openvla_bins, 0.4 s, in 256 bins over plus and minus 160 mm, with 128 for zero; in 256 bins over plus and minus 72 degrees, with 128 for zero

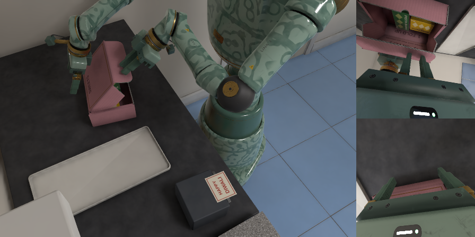R -364 -139 1068, -39 62 68, -27 -78 56, 110. L -168 -162 980, -75 53 40, 26 79 -55, 22. Base. Camera 880, 0 -59 -81

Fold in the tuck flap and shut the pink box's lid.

129 130 132 128 129 127 254 128 128 128 128 128 128 52 128 128 128
